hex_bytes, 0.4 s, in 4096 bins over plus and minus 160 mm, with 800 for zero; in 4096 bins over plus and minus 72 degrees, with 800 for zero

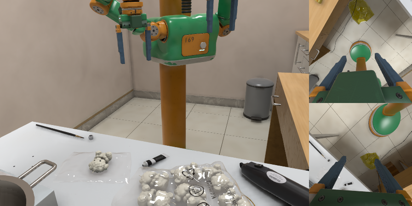R -69 139 762, 0 100 0, 92 0 38, 80. L 221 58 804, 0 100 0, -92 0 -38, 80. Camera 1039, -2 37 93, 100 5 0

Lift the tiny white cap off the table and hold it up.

7DC7AC84782982A79D82A7F882D84A7AF82181D97C
